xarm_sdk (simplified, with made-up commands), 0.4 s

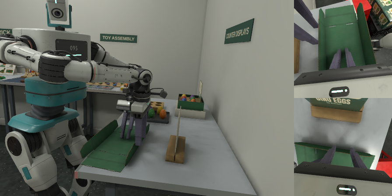R 533 -50 836, 0 6 -100, 17 -98 -5, 60. L 426 12 798, 10 -51 -86, -98 -18 0, 18. Base. Camera 847 -767 1200, -37 90 -24, 92 39 5
right.set_servo_cartesian([532.6, -49.7, 835.8, -176.9, -0.8, 9.9])
right.set_gripper_position(399)
left.set_servo_cartesian([426.3, 11.5, 798.0, -179.7, -31.2, -79.6])
left.set_gripper_position(122)
base.move(0.0, 0.0, 0.0)

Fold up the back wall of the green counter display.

right.set_servo_cartesian([499.2, -64.9, 814.7, -176.7, -0.2, 10.1])
right.set_gripper_position(397)
left.set_servo_cartesian([426.9, 14.5, 784.2, -179.9, -30.0, -79.1])
left.set_gripper_position(123)
base.move(0.1, 0.0, 0.0)
